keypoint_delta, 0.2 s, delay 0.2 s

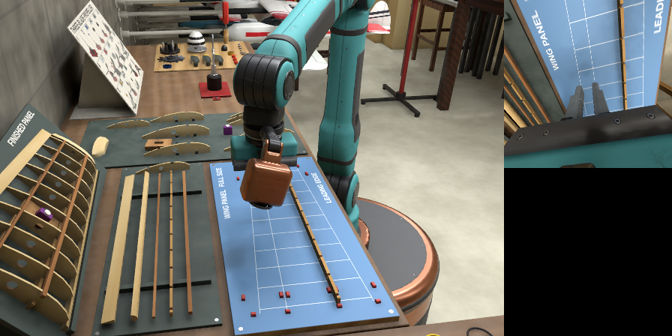R 21 474 737, 1 100 0, 99 -1 15, 17. Camera 538, 0 49 87, 100 0 0

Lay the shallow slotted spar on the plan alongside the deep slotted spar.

R390501488498499500498499500
